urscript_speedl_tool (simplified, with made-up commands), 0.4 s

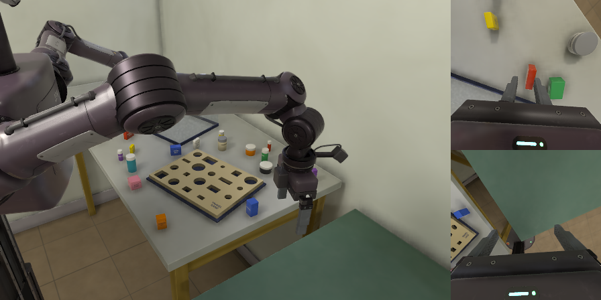R 156 510 597, 0 100 0, 20 0 -98, 110. L -423 691 1386, 0 100 0, -94 0 33, 31. Base. Camera 771, 1 51 86, 100 -2 0

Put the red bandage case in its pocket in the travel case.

right: speedl(in_tool([0.000, 0.000, 0.000, 0.00, 0.00, 0.00]), a=5)
right: rq_move(0)
left: speedl(in_tool([-0.029, 0.032, 0.034, 0.01, -0.01, 0.17]), a=5)
left: rq_move(183)
set_base([0.000, 0.000, 0.000])
